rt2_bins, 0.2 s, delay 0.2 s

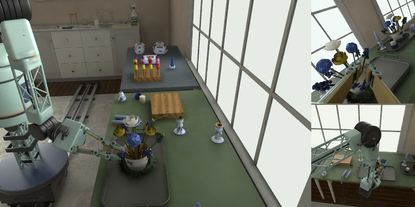R 725 -609 110, 91 -38 -15, -38 -69 -62, 17. Base. Camera 849 -1296 689, 4 88 -48, 100 -6 -3

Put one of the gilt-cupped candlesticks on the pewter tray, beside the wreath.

0 107 142 140 151 125 132 230 128 128 128
